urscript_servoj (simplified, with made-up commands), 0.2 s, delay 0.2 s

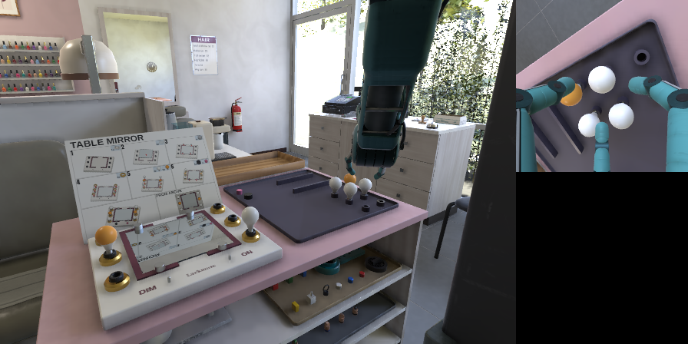R joints 47 31 74 -9 -51 -166, 472 -446 119, 17 -19 -97, -50 83 -25, 72, tips 0 -44 152, 38 22 152, -38 22 152. Torso joints 790. Base. Camera -177 359 427, 82 -48 -30, -51 -86 -2
servoj([0.8251, 0.5404, 1.2965, -0.1593, -0.8974, -2.8960])
rq_move(131)
set_thumb([0.000, -0.044, 0.152])
set_index([0.038, 0.022, 0.152])
set_middle([-0.038, 0.022, 0.152])
set_torso([0.790])
set_base([0.000, 0.000, 0.0000])

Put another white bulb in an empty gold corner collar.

servoj([0.8297, 0.5504, 1.2690, -0.1635, -0.8734, -2.8951])
rq_move(130)
set_index([0.039, 0.022, 0.152])
set_middle([-0.039, 0.022, 0.152])
set_base([0.000, 0.000, 0.0003])
